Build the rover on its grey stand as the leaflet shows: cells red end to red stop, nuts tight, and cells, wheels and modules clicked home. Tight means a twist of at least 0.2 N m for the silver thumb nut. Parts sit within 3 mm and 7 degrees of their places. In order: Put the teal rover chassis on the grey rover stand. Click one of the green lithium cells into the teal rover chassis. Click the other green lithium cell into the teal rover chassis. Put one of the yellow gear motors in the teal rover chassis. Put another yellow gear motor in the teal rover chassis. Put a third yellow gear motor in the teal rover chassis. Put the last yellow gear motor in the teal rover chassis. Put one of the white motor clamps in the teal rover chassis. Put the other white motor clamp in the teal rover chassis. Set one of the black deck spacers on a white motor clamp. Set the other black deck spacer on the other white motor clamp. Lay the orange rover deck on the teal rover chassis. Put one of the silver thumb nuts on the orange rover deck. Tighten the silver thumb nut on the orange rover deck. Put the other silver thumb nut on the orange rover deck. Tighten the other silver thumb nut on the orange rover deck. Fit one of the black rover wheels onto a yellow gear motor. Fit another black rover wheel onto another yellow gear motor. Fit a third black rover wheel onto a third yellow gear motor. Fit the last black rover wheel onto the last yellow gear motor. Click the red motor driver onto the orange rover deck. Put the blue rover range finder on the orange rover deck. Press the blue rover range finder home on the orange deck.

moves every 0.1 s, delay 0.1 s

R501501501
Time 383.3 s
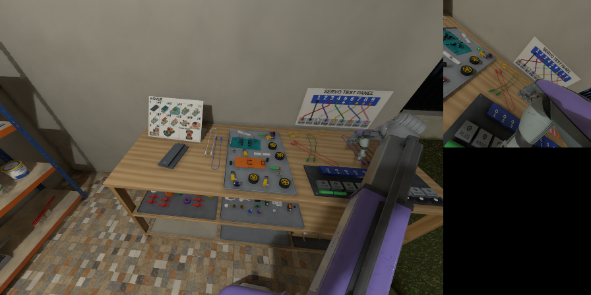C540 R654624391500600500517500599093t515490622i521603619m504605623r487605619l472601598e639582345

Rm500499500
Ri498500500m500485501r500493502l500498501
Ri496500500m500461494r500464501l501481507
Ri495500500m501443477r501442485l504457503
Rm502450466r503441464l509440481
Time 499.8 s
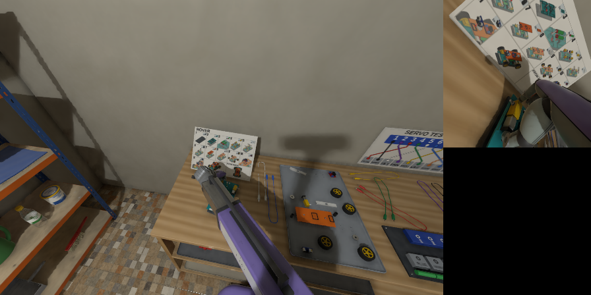C541 R498707404527596489539500592034t515508622i515582623m507532570r492528564l483531556e488652360

R501502499
hold
hold
R501499499
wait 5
Rt501512499i501490500r500500499
Rt499500500i499500500r500499500l500499500
R501499499t500499500i500501500r499500500l499500500
Rr500500499l500501500
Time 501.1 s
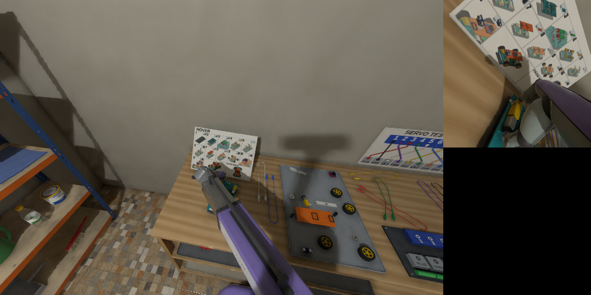C541 R498707404527596488539500592037t514506622i515585623m507532570r492528564l482531556e488652360

Rt500499500i501500500r500501500l501501500
Rt500499500i500501500l501500500
Rt500495500i500505500m500500501r500500501l501500501
Rt500494500i500508499m500501508r500500505l500500507
Rt500497500m500502509r500501509l500500505
Rt501500500i501503500m500502509l500501509
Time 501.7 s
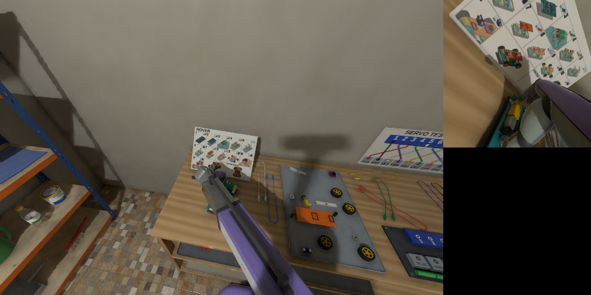C541 R498707404527596489539500592047t514501622i515592622m507533576r492529570l482531561e488652360

Rt501502500m500503509r499502506l500501507
Rm500502507r499502505l499501507
R500493499m500502505l500501502
R500481499i499500500l500501502
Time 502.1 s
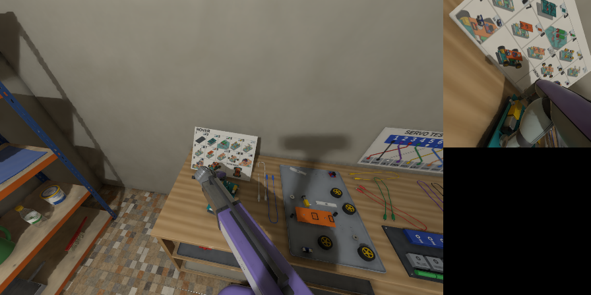C541 R498707404527596489539500592047t515502622i516593622m507536585r491531577l482532568e488652360

R504467498501499502500t500502499i499497500r500500501l500501503
R512456497503497506500t500503500i500496501l500500502
R528459494504496510500t500509500i500491501m500499498r500499497l501499499
R548473490505495513500t500501500i500501500m499500501r500500499l500500501
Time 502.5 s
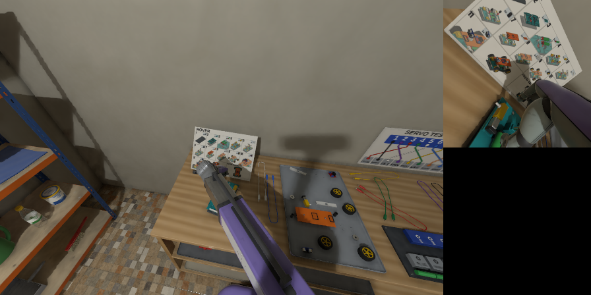C541 R502692403520598492536500593041t515506622i515588622m507536586r491531578l482532569e496638356

R563488487505494514500i500502500
R567496486505494513500
R568499486504494513500i500501500
R568501487504495512500
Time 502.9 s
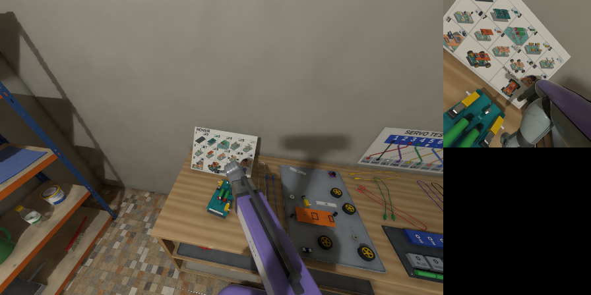C541 R527689399501600499527501596043t515505622i515590622m506536587r491531578l482532570e527636346

R569502488504495512500
R568503489503495512500
R568504489503495512500
R567503486503495512500
